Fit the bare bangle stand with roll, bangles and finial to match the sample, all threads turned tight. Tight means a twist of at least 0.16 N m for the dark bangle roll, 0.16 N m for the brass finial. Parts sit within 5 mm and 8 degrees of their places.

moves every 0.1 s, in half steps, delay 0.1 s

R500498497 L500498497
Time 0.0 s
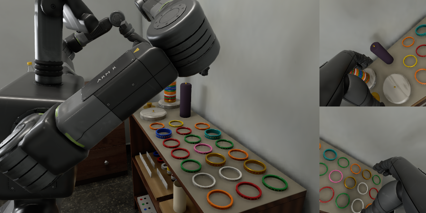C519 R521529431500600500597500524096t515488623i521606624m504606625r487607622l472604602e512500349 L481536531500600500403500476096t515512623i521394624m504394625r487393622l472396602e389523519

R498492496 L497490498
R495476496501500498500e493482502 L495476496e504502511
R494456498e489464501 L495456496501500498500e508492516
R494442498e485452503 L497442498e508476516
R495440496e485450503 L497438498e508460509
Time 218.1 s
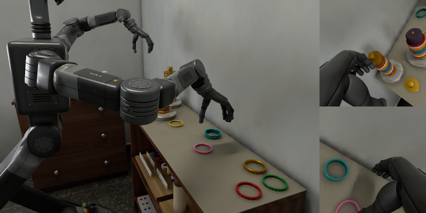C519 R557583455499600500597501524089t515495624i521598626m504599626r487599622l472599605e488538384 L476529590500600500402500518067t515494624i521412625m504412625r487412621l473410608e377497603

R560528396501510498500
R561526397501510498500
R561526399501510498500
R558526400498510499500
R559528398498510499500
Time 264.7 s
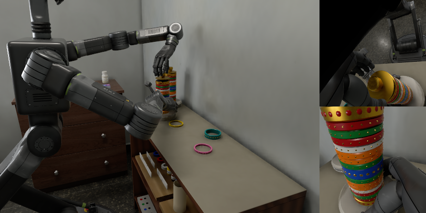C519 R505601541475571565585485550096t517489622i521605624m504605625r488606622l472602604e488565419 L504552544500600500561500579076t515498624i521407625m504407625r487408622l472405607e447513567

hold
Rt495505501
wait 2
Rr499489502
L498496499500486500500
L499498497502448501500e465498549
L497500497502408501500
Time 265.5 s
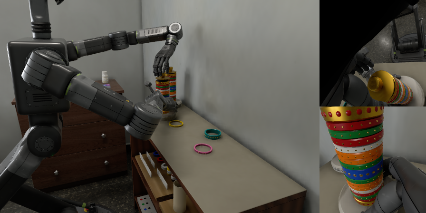C519 R505601541475571566585484550096t517488623i521605624m504605625r488605622l472602604e488565419 L504552544500600500549500587079t515501624i521406625m504407625r488406621l472405607e445513571

L496498499500388500500e414496600
Rt495506501 L497496497499384497500
L498496495499384497500e410478576
L500496494499384497500
L500496494499392497500
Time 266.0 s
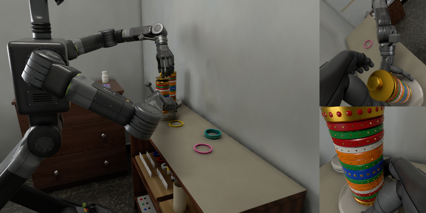C519 R505601541475571565585485550096t517488623i521605624m504605625r487605622l472602604e488565419 L504552544499600501456498590079t515501624i521406625m504407625r488406621l472405607e424509591

L500498494499400497500e444442518
L501498496499406497500
L501496496499410497500e473424486
L501496496498412499500
L501496496498412499500
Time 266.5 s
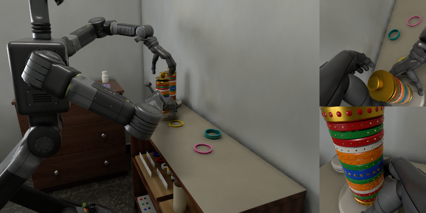C519 R505601541475571565585485550096t517489623i521605624m504605625r487605622l472602604e488565419 L505552543500600500405500531079t515501624i521406625m504407625r488406621l472405607e415493591

L503498499500412500500e518454464
L503498499500406500500e534470459
L503498499500396500500
Rr500489502 L503498499502386501500
L502498501502384501500e569468412
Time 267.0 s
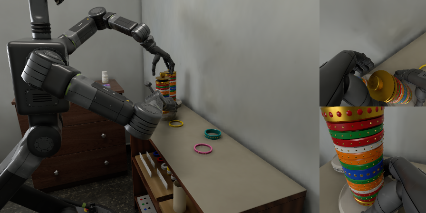C519 R505601541475571565585485550096t517489623i521605624m504605625r487605622l472602604e488565419 L505552543500600499414499449079t515501624i521406625m504407625r488406621l472405607e424483579

L502498501502384501500
L501498503502382501500
L497498501499382502500e573524424
Rr500488501 L497498501499384502500
L496500500499384502500
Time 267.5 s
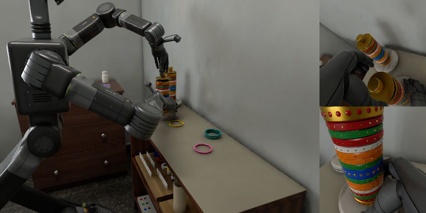C519 R505601541475571565586485550096t517489623i521605624m504605625r488605621l472602604e488565419 L506551544501600500496500400079t515501624i521406625m504407625r488406621l472405607e440484560

L494502500501384503500e555540433
L494508498501408503500
Rr499488503 L495516496500450500500
L496524499
L496526499
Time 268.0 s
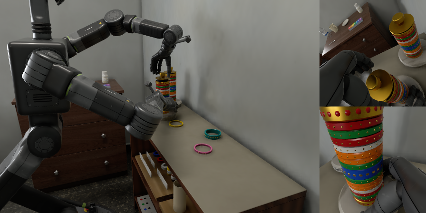C519 R505601541475571565585485550096t517489623i521605624m504605625r488605621l472602604e488565419 L505554544500600500555500416079t515501624i521406625m504407625r488406621l472405607e448492551

L496522499
hold
hold
hold
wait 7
Rt496506501
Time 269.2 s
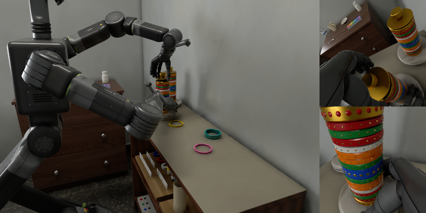C519 R505601541475571566585484550096t517489623i521605624m504605625r488605622l472602604e488565419 L505557544500600500554500416079t515501624i521406625m504407625r488406621l472405607e449493552

hold
hold
Rr499487503
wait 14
L499498502t500498500i500502500m500501500r500502500l500501500
L501498503t500494500i500506500m500505500r500505500l500504502
Lt500494500r500506500l500505502
L497500501500506500500t500494500i500506500m500505500r500505500l500506502
Rr499488502 L498500499500544500500t500495500i500504500m500505500r500505500e484478513
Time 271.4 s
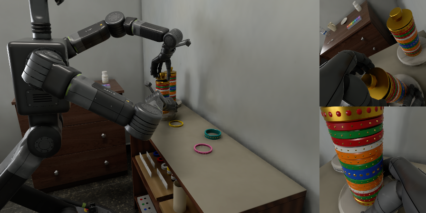C519 R505601541475571566585484550096t517489623i521605624m504605625r488605622l472602604e488565419 L506558544500600500553500415068t515495624i521412625m504411625r488412621l472410609e449493552

Rt495506501 L498498499500586500500t500491500i500504500m500502500r500505500l500505500
L497498497500610500500t500480499i500509500m500504500
L496498499500616500500t501473497i500513499m500506499e450482578
L496498499500614500500t500477498i500511500
L496498500500614500500t499479498i499512500m501508499r500503500l500502500
